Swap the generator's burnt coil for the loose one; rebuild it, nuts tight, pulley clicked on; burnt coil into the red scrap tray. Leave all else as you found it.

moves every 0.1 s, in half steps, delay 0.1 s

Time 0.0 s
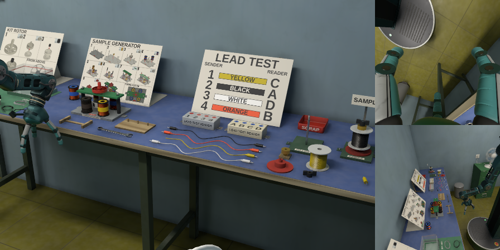C523 R345698677500600500550500587148t500416653i573542653m427542653e325613639

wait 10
R505492502506506495500t500506500i495497500m505497500
R512484503512516488500t500512500i490494500m510494500
R521472506518528482500t500511500i490494500m510494500
R527462509521536479500t500509500i491495500m509495500
R530452507524542477500t500506500i491495500m509495500
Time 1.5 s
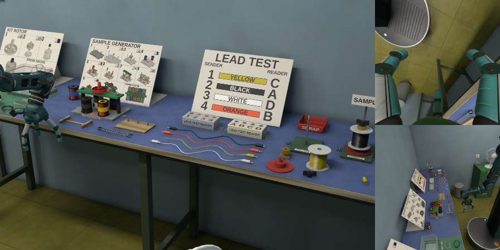C523 R349694678510599509561487578127t500428653i562536653m438536653e321615631

R531444505524546477500t500505500i491495500m509495500
R530438503523548480500t500505500i491495500m509495500
R530436501523550482500t500507500i491495500m509495500
R528434498523550484500t500508500i490494500m510494500
R527434496523550487500t500508500i490494500m510494500
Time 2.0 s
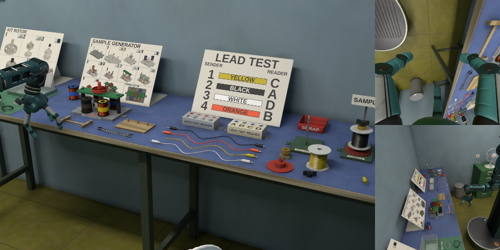C523 R357678679534592519582461542100t500438653i549528653m451528653e314616620

R526436494522552491500t500508499i490494498m510494498
R523438493522554496500t500508500i490494493m510494493
R522442494521554498500t500508500i490494488m510494488
R520444495520554499500t500510498i489494486m511494486
R519452498520554504500t500512493i490494491m510494491
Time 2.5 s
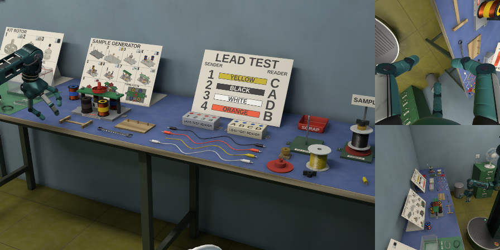C523 R364662677547587516588453492065t500451653i532518644m468518644e311615616

R518458500519554506500t500512489i491495495m509495495
R520464504517552512500t500512487i493496499m507496499
R520470508516552514500t500511490
R522476514516552519500t500509495i498499500m502499500
R521482516513552523500t500506499
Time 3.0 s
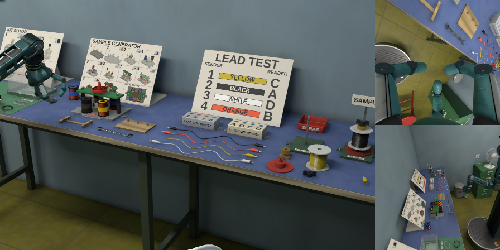C523 R369652678545589507577466446035t500471637i521512637m479512637e313615620

R524486522511550523500t500505500
R527488527510550526500t500497501i493496496m507496496
R529490533510548529500t500502500i500500499m500500499
R533490535509546531500i501501500m499501500
R534490539507544532500
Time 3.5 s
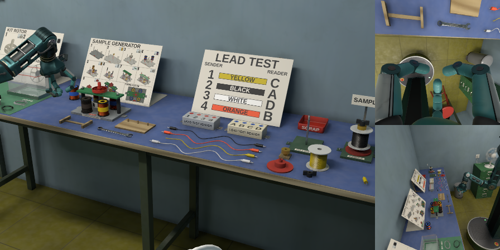C523 R375649684524597501550488414028t500475637i518510635m482510635e325615630

R537490540505540533500
R533492535502532528500
R527492527501522520500
R514496515501512511500
hold
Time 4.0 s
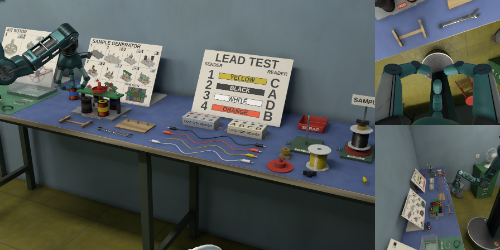C523 R382647693501600499525499403030t500477637i520512636m480512636e337611639

hold
hold
B503500501
B512500505
B526500512
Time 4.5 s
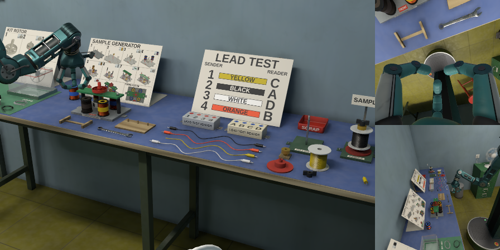C523 R382647693500600500525500403030t500477637i520512636m480512636e338611640

B540501518
B551501523
B559501525
B564502527
B566502530
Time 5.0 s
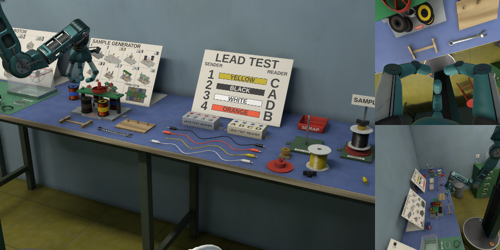C523 R387647720500600500531500405030t500477637i520512636m480512636e347611666

R497498499 B564502528
B559501524
B551501521
B540501518
B527501513
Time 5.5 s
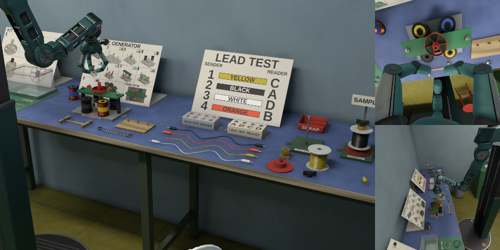C523 R390647755500600499540500408030t500477637i520512636m480512636e354611694

R498496492 B513500505
hold
hold
hold
hold
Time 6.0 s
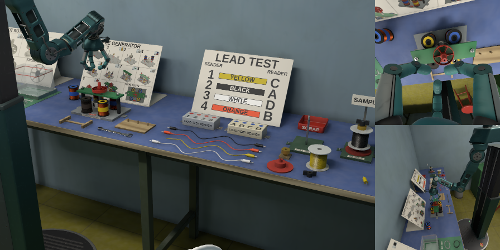C523 R390647759500600500542500409030t500477637i520512636m480512636e355611697

hold
hold
hold
hold
hold
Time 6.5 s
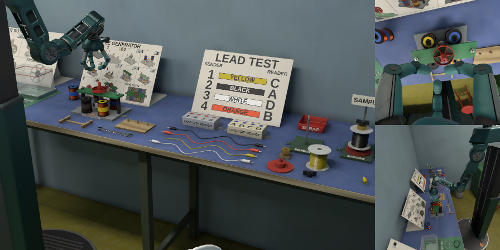C523 R390647760500600500542500409030t500477637i520512636m480512636e355611697

hold
hold
hold
hold
hold
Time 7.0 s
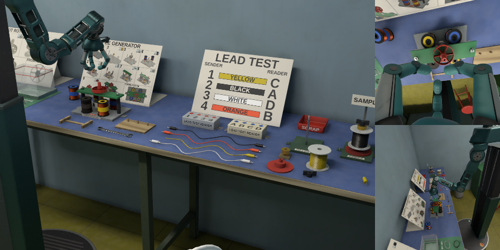C523 R390647760500600500542500409030t500477637i520512636m480512636e355611697

hold
R507516496
R516534491
R522548488
R522552488
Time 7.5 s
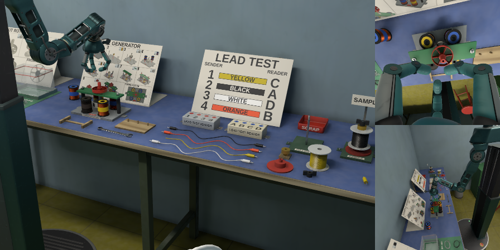C523 R392651758500600500542500409030t500477637i520512636m480512636e355611696

R514554490
R505552496
R500546500
R498536501
R498520501
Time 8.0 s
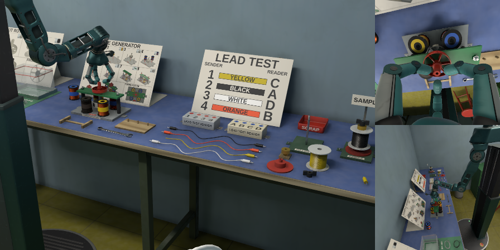C523 R394664757500600500542500409030t500477637i520512636m480512636e355612695

hold
hold
Rt500503500i498499501m502499501
Rt500505500i496498501m504498501
Rt500505500
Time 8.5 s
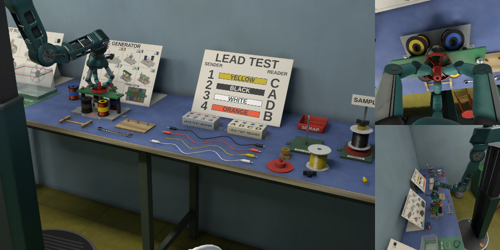C523 R394666757500600500542500409026t500479637i519511637m481511637e354612695

Rt500504500i495497500m505497500
Rt500504500i495497500m505497500
Rt500504500i495497500m505497500
Rt500504500i495497500m505497500
Rt500500499i499500499m505497499
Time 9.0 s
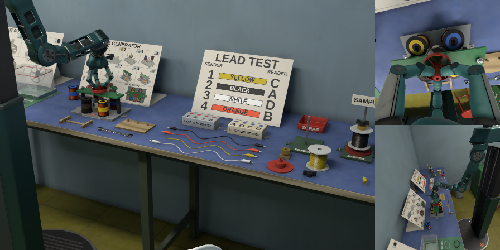C523 R394666757500600500542500409012t500485637i513507638m488507637e354612695

Rt500503497i494497496m505497496
Rt500511492i485491487m514492487
Rt500514489i481489483m517490483
Rt500513491m517490485
hold
hold
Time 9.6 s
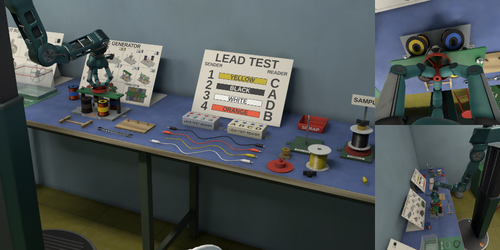C523 R394666757500600500542500409009t500486636i512507636m490506636e354612695

R500486500
R500474500
R500466500
R500468500
R500472500t500515489i480488481m519489482
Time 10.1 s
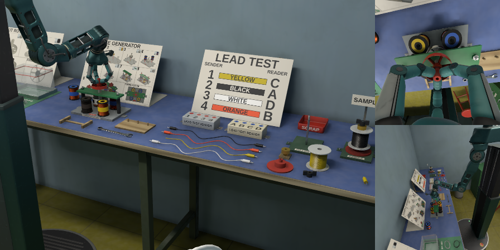C523 R394660757500600500542500409009t500486636i512507636m490506636e355612695

R500478500t500516487i478487478m521488479
R501484502t500518486i476486476m523487477
R500486500
R501482502m523487476
R500482500i476485475
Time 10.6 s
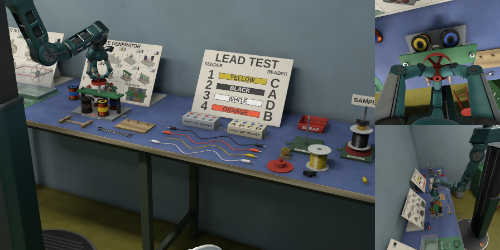C523 R394656757500600500542500409009t500486636i512507637m490506636e355611696

R499488498
R499490498t500515489i479487480m520489481
R500486500t500513491i482489484m517490485
R502480499i482489484
R514478490500508500500i482489484
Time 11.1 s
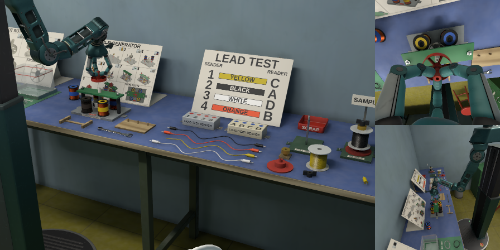C523 R394652757500600500542500409009t500486636i512507637m490506636e356611696

R529480477500516500500
R551498459500528500500
R570520445500536500500
R580538438500542500500
R582544438500544500500t500513490i481488482m518490483
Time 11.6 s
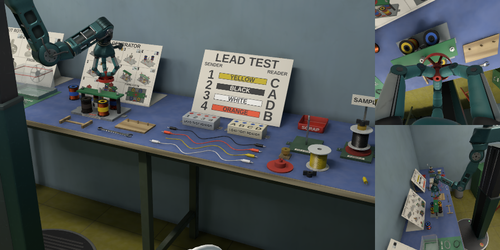C523 R408653746500600500517500402009t500486636i512507637m490506636e358611692

R582546436500544500500t500515488i479487479m520488480
R582546436499544498500t500517486i477486476m522487477
R584544437499544498500t500518486i476485475m523487476
R582546438498544499500i476485475
R584544437499544498500i476485475
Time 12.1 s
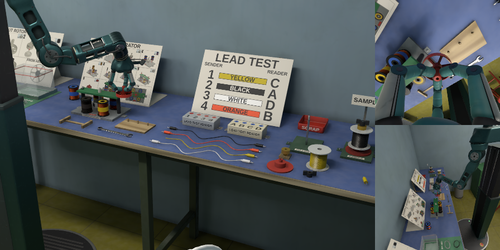C523 R429665730499600500478500402009t500486636i512507637m490506636e364610688

R582546436499542498500
R582548438499542498500
R575552442499542498500
R560556454499538498500
R543558469499532498500
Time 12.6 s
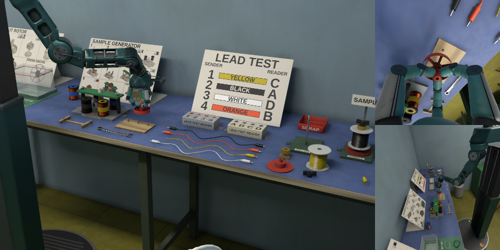C523 R448678714499600500444500417009t500486636i512507637m490506636e376605686

R523552485499518498500i476485475
R507544496i476485475
R500536500i476485475
R499526502499500498500t500516488i478485477m522487478
R501514502t500513491i481487482m518490483
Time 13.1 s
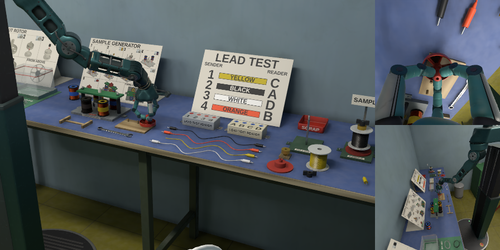C523 R451689712500600500437500422009t500486636i512507637m490506636e383601687

Rt500512491i482488483m517490484
Ri482488483
Ri482488483
Rt500509494i486490488m513492489
Rt500503498i495496497m505497497
Rt500499500i500500501m499500500
Rt500499500i501501500
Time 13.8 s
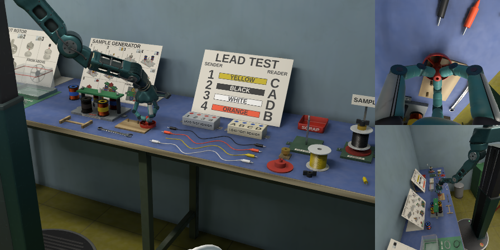C523 R451690712500600500437500422010t500486636i512507637m489506637e383601687

Rt500498500i502501500m498501500
Rt500498499i502501499
Rt500494499i505503499m494503499
Rt500495500m495503500
Rt500498501i503502500
R500500500
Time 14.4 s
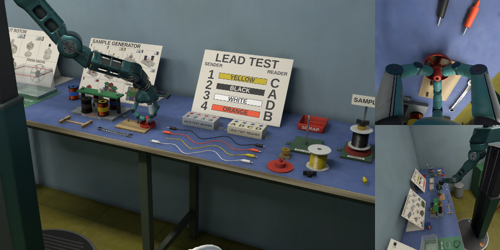C523 R451690712500600500437500422023t500479636i517510636m484510636e383601687

hold
hold
R500474500
R497448503t500501500
R483436513500496500500i499499500m501499500
R468440528500492500500t500501500
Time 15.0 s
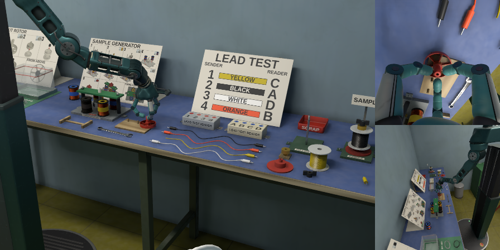C523 R451683713500600500438500422023t500480637i518510636m483510637e377605686

R450446545500488500500
R436454559501486502500
R430462567499486502500
R428466570499486502500
R428468570500486500500
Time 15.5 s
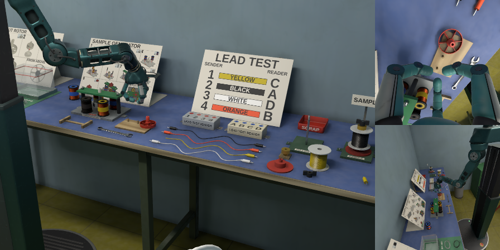C523 R437671726500600500446500416021t500481637i517510636m484509637e364610688

R428468568500484500500
R429472565501486502500
R434482560501488502500
R449500547501490502500
R465518532501492502500
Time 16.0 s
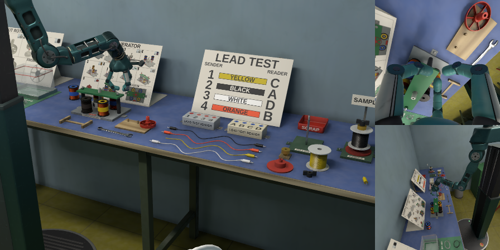C523 R419664743500600500457500410021t500481637i517510636m484509637e356612691

R482530517
R493532506
R500530500
R502524499
R502514499
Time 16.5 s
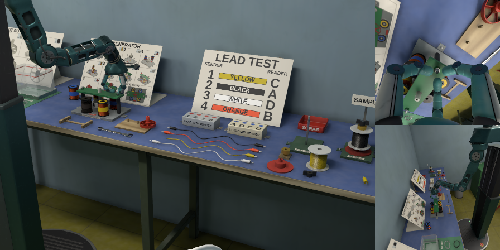C523 R416671746499600500459500409021t500481637i517510636m484509637e356612691

hold
hold
R511500503
R521500502
R519500486
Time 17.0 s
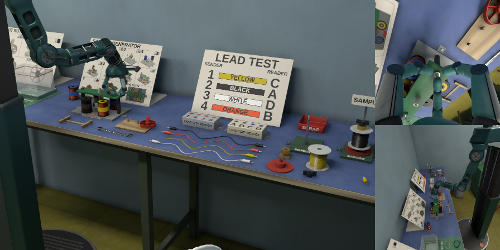C523 R418672746499600500459500409022t500481637i517510636m483510637e357612692

R507500471
R488502478
R468502496
R460500513
R455502523501498502500
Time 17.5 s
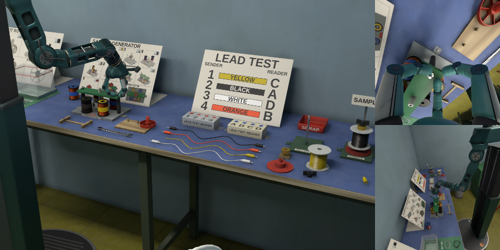C523 R416672744500600501459501409023t500478638i516510636m484509637e354613689

R476504525t500504498
R508500529
R532498526t500501500
R542498524
R537498504t500499500i495497498
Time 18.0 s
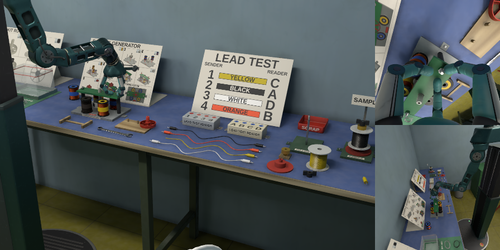C523 R417672749500600501460500409022t500482636i518511637m484509637e357611693

R519502478
R503500460i499499500
R496500449
R486498464m504498498
R473500491
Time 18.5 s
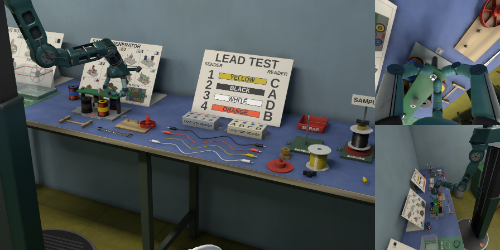C523 R418672742500600501460501409021t500481636i516509637m483510637e356612690

R464502514
R456506527t500503499m499500500
R469504531
R502500529t500504499
R530496525t500501500
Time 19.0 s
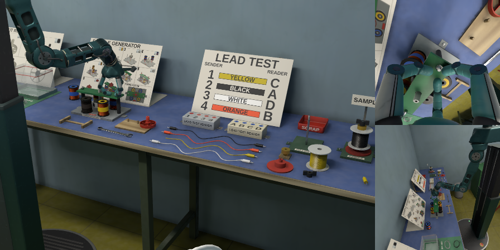C523 R412673747500600500460500409022t500482636i518510638m483510636e354613691

R543498521t500499500
R541500507t500499500i496498498
R522504481i497498498
R504500462i499500499
R494500450m503498499
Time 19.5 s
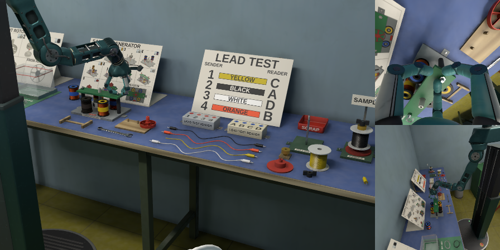C523 R419673747499600500460500408023t500481636i516509636m480512638e358612692

R486498464m505497498
R473500491
R464502514m501500500
R456506527
R471504529
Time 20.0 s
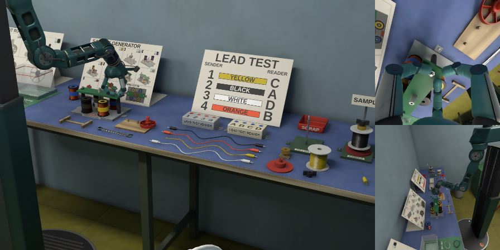C523 R414673745500600501459500409022t500479637i516509636m484509636e353613689

R502500529t500504498
R530496525t500501499
R543498521
R539500506t500499500
R522504481t500499501i497498499
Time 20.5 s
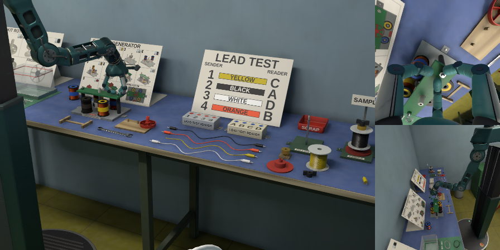C523 R419673749500600501460500409021t500482636i517510637m484509637e358611694

R504500462i499500500
R496500449
R485500461m504498498
R474500489
R464502514
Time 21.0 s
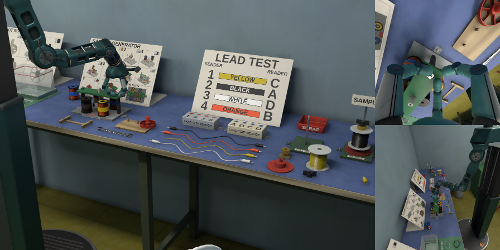C523 R417672742501600501459501409022t500479638i516509636m484509636e355613689

R456506527t500503498
R471504531t500505497m499500500
R504500528t500504498
R530496525t500501500
R543498521
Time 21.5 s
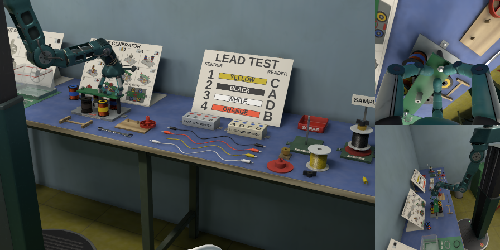C523 R414673748500600500459500409023t500482636i520512638m484509636e356612692

R539500506t500499500
R521502480t500499500i497498498
R504500462
R494500450m503498499
R486498464i501500500
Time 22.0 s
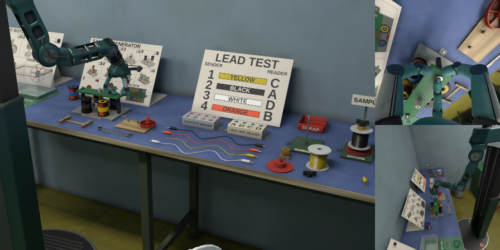C523 R418673745500600500460500408022t500481636i516509636m482511637e357612691

R475500490m503498499
R464504514m501499500
R456506527
R469504530t500504498
R504498528t500504499
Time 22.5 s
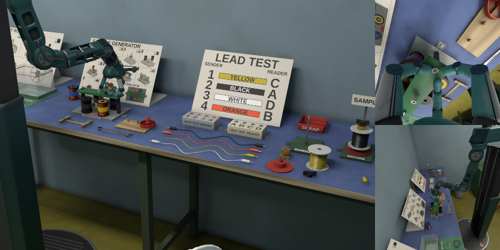C523 R412673747500600500460500409021t500481636i517510636m484509637e353613690

R530496525t500501500
R543498521i497499499
R538500504i495497498
R521502480t500499500i496498499
R504500462i499499500
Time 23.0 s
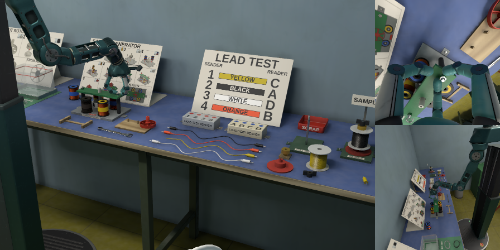C523 R419673749499600501460501409022t500482636i516509636m482510637e358611693

R495500452m502499499
R486498464m504498498
R475500490
R464504514
R456506527t500503499
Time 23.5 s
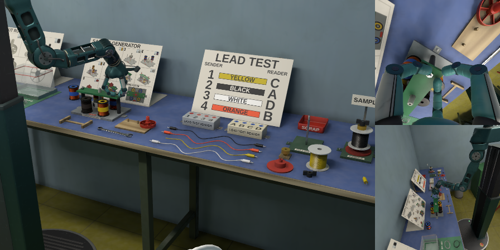C523 R416672743501600501459501409023t500478638i516509636m484509636e354613689

R471504529t500505498
R504498528m499500500
R532496524t500501500
R543498521t500499500
R539500506
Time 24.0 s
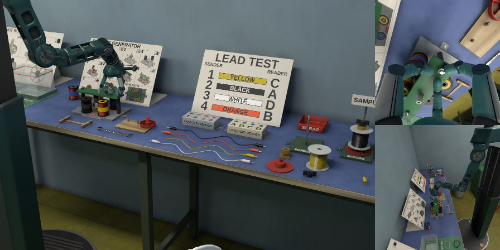C523 R417672749500600501460501409022t500482636i518511638m484509636e357611693

R518502483i497498498
R492500477i499500499
R478500479
R482498488m503498499
hold
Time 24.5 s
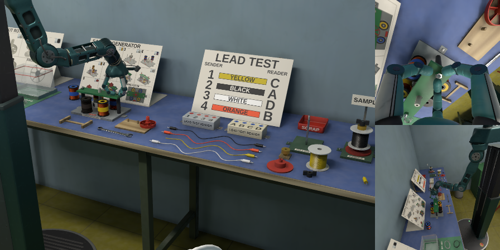C523 R416672746500600500460500408021t500481636i516509636m483510636e356612691

Rm501500500
R501502504
hold
hold
hold
